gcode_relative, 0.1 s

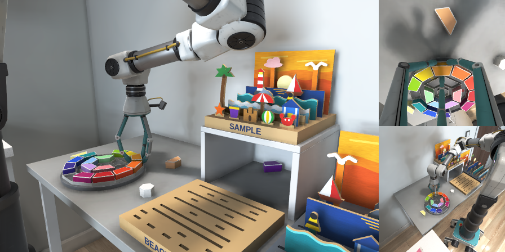R 443 -65 37, -1 0 -100, -100 -9 1, 36, tips 0 -21 199, 19 10 199, -26 15 200. Base. Camera -278 -513 346, 91 35 -24, 35 -94 -2

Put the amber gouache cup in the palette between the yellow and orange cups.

G91 G1 X0.0 Y0.0 Z0.0 A0.0 B0.0 C0.0 S20.8
